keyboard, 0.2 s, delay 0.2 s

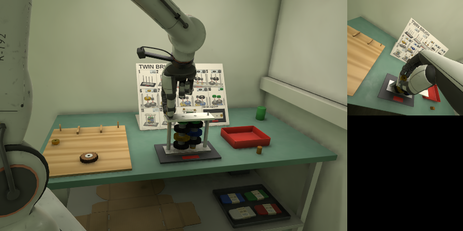R 1 289 798, 0 100 1, -8 -1 100, 18, tips 21 48 176, 34 86 177, 9 88 177, -15 61 80, -31 59 72. Base. Camera 459, 2 36 93, 100 -5 0

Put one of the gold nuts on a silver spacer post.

> d13 r1 w11 q6 z2 thumb 0 -4 1 index 0 3 1 middle 0 4 1
